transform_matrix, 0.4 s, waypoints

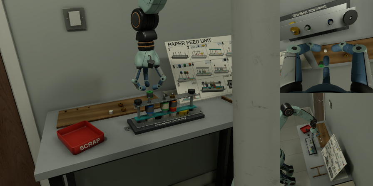R 466 99 117, 1 0 -100, 69 72 0, 31, tips 0 -24 133, 20 11 133, -20 12 133. Base. Camera -199 371 357, 89 -31 -34, -36 -93 -7
matrix: -0.723 0.691 0.008 0.466 0.691 0.723 -0.004 0.099 -0.009 0.002 -1.000 0.117; gripper: 0.031; thumb: 0.000 -0.024 0.133; index: 0.020 0.011 0.133; middle: -0.020 0.012 0.133
base: 0.000 0.000 0.000

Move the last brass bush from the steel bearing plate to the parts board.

matrix: -0.899 0.438 0.001 0.413 0.438 0.899 -0.005 0.043 -0.003 -0.004 -1.000 0.142
